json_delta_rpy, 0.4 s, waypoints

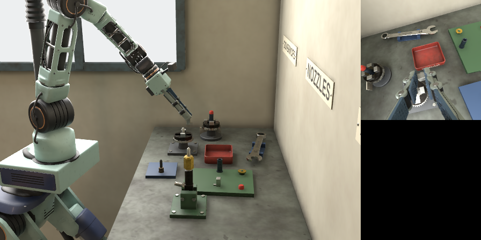R 381 313 159, 62 13 -78, 21 -98 1, 17. Base. Camera 820 -1170 640, -28 91 -31, 96 29 -1

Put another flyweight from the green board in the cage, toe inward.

{"arm": {"position": {"x": -58.1, "y": 22.1, "z": -39.4}, "rotation": {"roll": 0.2, "pitch": 0.5, "yaw": 0.1}, "grip": 0.00}, "base": {"forward": 0.1, "left": 0.1, "turn_left": 0.0}}
